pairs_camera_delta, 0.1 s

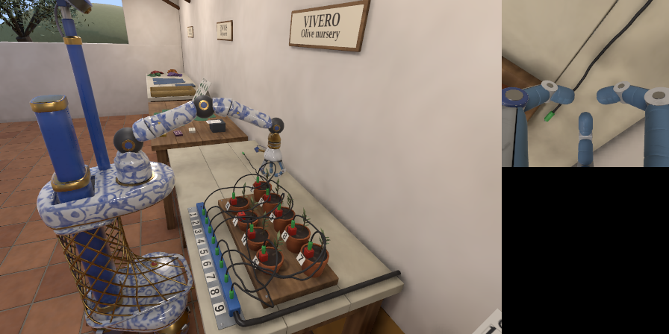R 101 41 1276, -5 90 44, 87 -18 45, 30, tips 0 -23 133, 20 12 132, -20 12 132. Base. Camera 680, 3 -89 -45

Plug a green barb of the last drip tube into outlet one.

position x=+0 y=+8 z=+3 rotation rx=+0.2 ry=+0.3 rz=-0.4 index index_x=+1 index_y=+0 index_z=+0 middle middle_x=+0 middle_y=+0 middle_z=+0 | base forward=+0 left=+0 turn_left=+0.0
